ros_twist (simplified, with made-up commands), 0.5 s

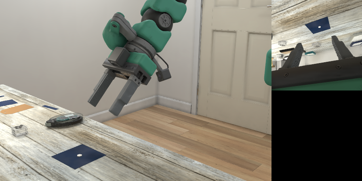R 544 -325 90, 67 -6 -74, 11 99 1, 69. Camera 949 168 292, -68 -68 -26, -70 71 0

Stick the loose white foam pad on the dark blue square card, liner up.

finished: true
